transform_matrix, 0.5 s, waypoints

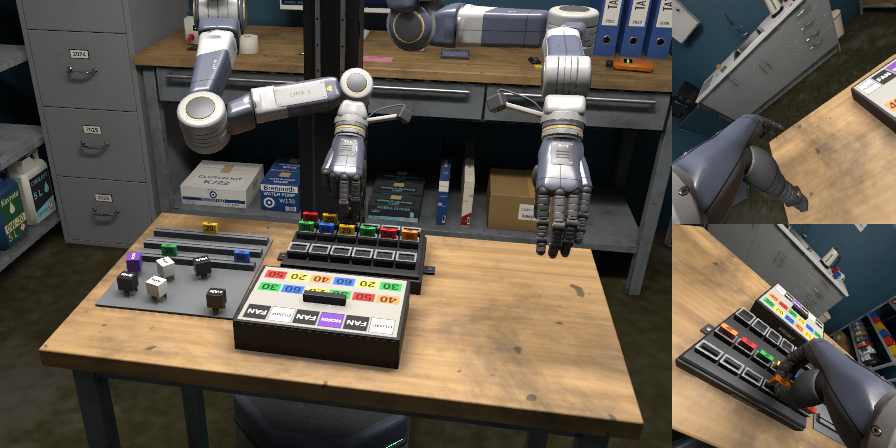R 337 124 973, 4 0 -100, 100 1 4, 4, tips 15 38 124, 23 57 125, 6 57 124, -10 43 56, -22 41 51. L 548 455 1071, 0 -1 -100, -100 -1 0, 96, tips 15 12 123, 21 -106 124, 4 -106 125, -13 -107 122, -28 -104 102. Base. Camera 1526 317 1566, -87 -16 -46, -19 98 0
right matrix: -0.013 0.999 0.038 0.337 1.000 0.013 -0.005 0.124 -0.005 0.038 -0.999 0.973; gripper: 0.004; thumb: 0.015 0.038 0.124; index: 0.023 0.057 0.125; middle: 0.006 0.057 0.124; ring: -0.010 0.043 0.056; little: -0.022 0.041 0.051
left matrix: 0.014 -1.000 -0.004 0.548 -1.000 -0.014 -0.008 0.455 0.008 0.004 -1.000 1.071; gripper: 0.096; thumb: 0.015 0.012 0.123; index: 0.021 -0.106 0.124; middle: 0.004 -0.106 0.125; ring: -0.013 -0.107 0.122; little: -0.028 -0.104 0.102
base: 0.000 0.000 0.000

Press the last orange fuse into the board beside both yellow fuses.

right matrix: -0.014 0.999 0.043 0.335 1.000 0.013 0.024 0.123 0.023 0.044 -0.999 0.969; gripper: 0.000; thumb: 0.018 0.058 0.116; index: 0.022 0.046 0.121; middle: 0.005 0.048 0.120; little: -0.021 0.041 0.051
left matrix: 0.014 -1.000 -0.004 0.548 -1.000 -0.014 -0.007 0.455 0.007 0.004 -1.000 1.071
